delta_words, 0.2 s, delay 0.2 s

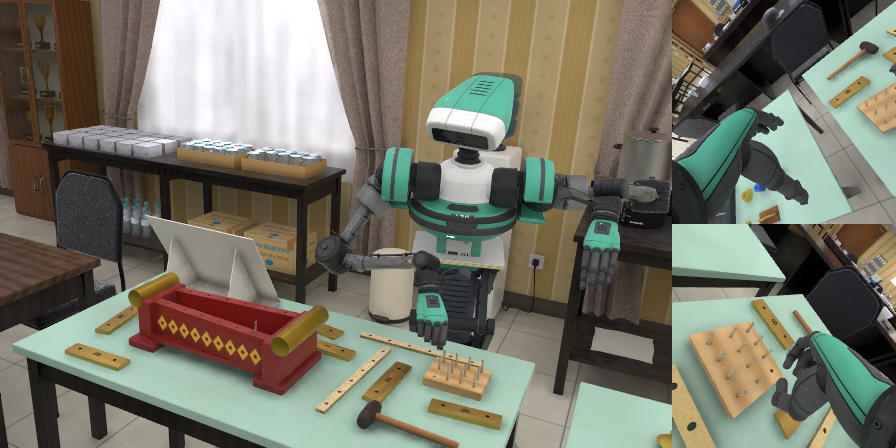R 287 779 1424, 1 100 -5, 6 -5 -100, 7, tips 18 31 106, 18 62 108, 6 44 74, -10 40 66, -21 39 60. L 622 547 1368, 1 100 0, 43 0 90, 96, tips 15 12 123, 21 -106 124, 4 -106 125, -13 -107 122, -28 -104 102. Base. Camera 867, 1 30 95, 100 -4 0

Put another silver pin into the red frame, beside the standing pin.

R right 4 down 11 away 1 tipaway 0 open 1t500500500i500500500m500500499r500500500l500500500 L right 0 B500500500
